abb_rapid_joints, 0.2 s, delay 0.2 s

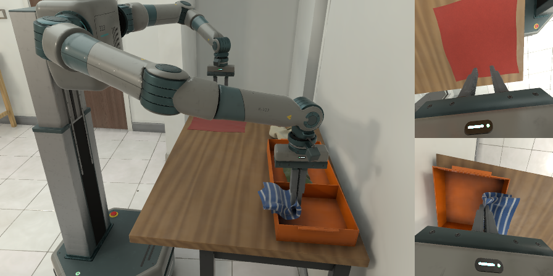R joints 80 33 -93 51 88 -76 -73, 777 -371 67, 3 0 -100, -100 -3 -3, 3. L joints 91 68 -113 117 -98 68 -40, 488 390 81, 0 -5 -100, -100 0 0, 36. Torso joints 773. Base. Camera 639 -1117 625, -13 88 -45, 99 14 -1
T_ROB_R: MoveAbsJ [80.0,32.9,-93.4,50.9,88.4,-75.7,-73.3], vmax, fine, tool0;
T_ROB_R: g_MoveTo 3.2;
T_ROB_L: MoveAbsJ [91.3,68.1,-112.9,117.2,-98.1,68.2,-40.0], vmax, fine, tool0;
T_ROB_L: g_MoveTo 36.2;
Set_torso [772.6];
Set_base [0.0,0.0,0.0];

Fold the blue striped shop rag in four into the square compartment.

T_ROB_R: MoveAbsJ [77.8,28.8,-92.2,42.4,86.8,-70.4,-77.3], vmax, fine, tool0;
T_ROB_R: g_MoveTo 0.7;
Set_base [0.0,0.2,0.0];
